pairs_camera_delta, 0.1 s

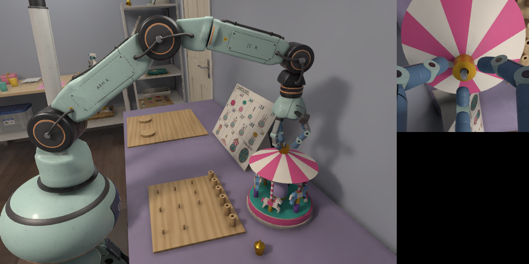R 264 32 773, 4 90 43, -91 -14 39, 40, tips 0 -28 147, 24 14 146, -25 14 147. Base. Camera 616, -5 -90 -42

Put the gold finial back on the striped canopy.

position x=-5 y=-20 z=-14 rotation rx=+0.3 ry=+1.2 rz=+1.0 thumb thumb_x=+0 thumb_y=+0 thumb_z=+0 index index_x=+0 index_y=+0 index_z=+0 middle middle_x=+0 middle_y=+0 middle_z=+0
